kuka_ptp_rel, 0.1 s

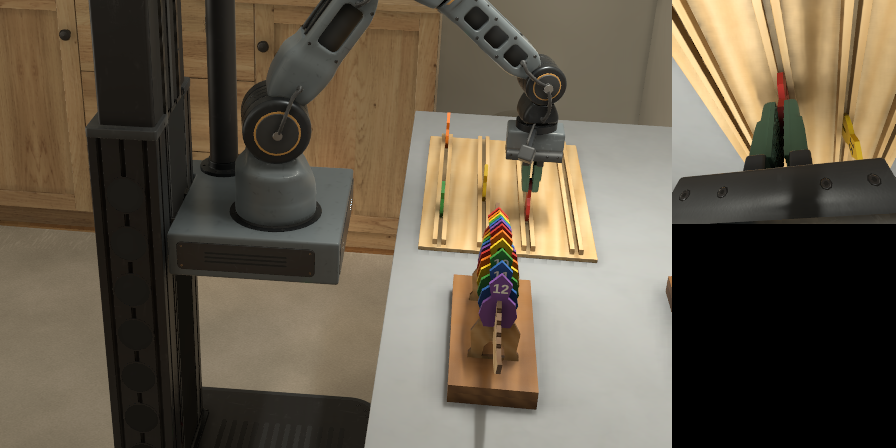R joints -11 26 106 1 48 102, 496 86 84, 0 1 -100, -100 3 0, 6. Torso joints 397. Base. Camera 299 -1675 888, -7 89 -46, 100 9 2

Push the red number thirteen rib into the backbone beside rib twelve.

PTP_REL {A1 0.09, A2 -2.18, A3 -0.73, A4 -0.02, A5 2.89, A6 -0.06}
GRIP(0.2)
